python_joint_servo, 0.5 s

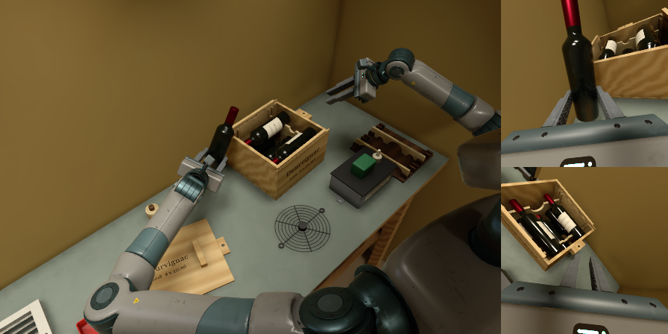R joints 59 47 -43 101 -116 70 -22, 760 -259 240, 61 37 -70, 76 -53 37, 24. L joints 59 50 -73 100 -136 21 7, 772 173 141, 72 -57 -39, -69 -66 -31, 58. Torso joints 775. Base. Camera -34 425 989, 61 -29 -73, -45 -90 -2
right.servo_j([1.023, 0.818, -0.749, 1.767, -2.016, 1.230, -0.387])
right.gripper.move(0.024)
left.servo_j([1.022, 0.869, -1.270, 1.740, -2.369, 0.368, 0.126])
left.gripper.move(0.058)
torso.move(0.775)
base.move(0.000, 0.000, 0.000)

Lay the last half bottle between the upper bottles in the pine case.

right.servo_j([0.656, 1.057, -0.564, 1.929, -2.035, 0.938, -0.068])
left.servo_j([1.326, 0.739, -1.350, 1.758, -2.153, 0.913, 0.048])
left.gripper.move(0.048)
